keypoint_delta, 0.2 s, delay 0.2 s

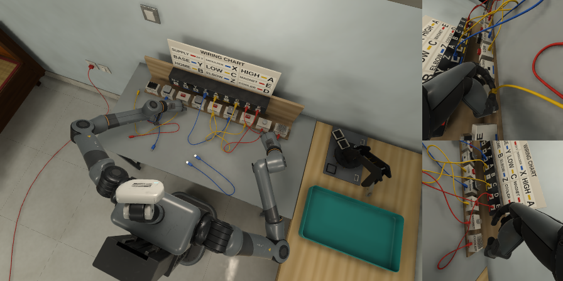R 287 1103 392, 43 84 33, -41 -14 90, 16, tips 18 23 107, 26 69 109, 6 44 75, -13 40 67. L -191 1269 666, 12 84 53, -99 14 1, 1, tips 17 -32 107, 25 -55 109, 6 -45 63, -14 -43 56. Base. Camera 2108, 0 94 34, 100 0 0

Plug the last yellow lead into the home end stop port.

R500500500t500499500i500500500m500500500r500500499 L501502504505498500496500500t502493497i500509495m500500500r500500500 B500500500
